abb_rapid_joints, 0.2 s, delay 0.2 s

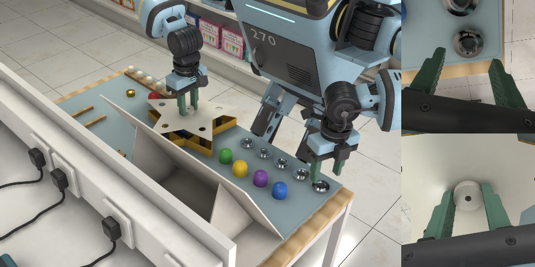R joints 136 20 -115 110 -77 67 -5, 429 -57 86, 0 1 -100, 100 -2 0, 33. L joints 128 79 -110 131 86 -83 119, 364 356 64, 0 1 -100, -93 38 0, 54. Torso joints 414. Base. Camera 1117 694 809, -55 -56 -62, -71 71 -1
T_ROB_R: MoveAbsJ [136.0,20.1,-115.0,110.3,-77.0,66.7,-5.3], vmax, fine, tool0;
T_ROB_R: g_MoveTo 33.4;
T_ROB_L: MoveAbsJ [127.7,79.5,-109.8,131.1,85.7,-82.6,119.3], vmax, fine, tool0;
T_ROB_L: g_MoveTo 54.5;
Set_torso [414.3];
Set_base [0.0,0.0,0.0];

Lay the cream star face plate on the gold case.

T_ROB_R: MoveAbsJ [135.0,19.5,-115.6,109.9,-78.1,65.9,-4.3], vmax, fine, tool0;
T_ROB_R: g_MoveTo 21.5;
